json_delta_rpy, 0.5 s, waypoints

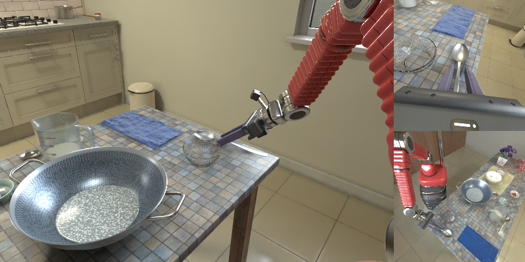R 690 112 799, 43 63 -64, 83 -56 0, 32. Camera -137 341 1290, 87 -14 -47, -15 -99 2

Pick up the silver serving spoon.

{"arm": {"grip": 0.00}}
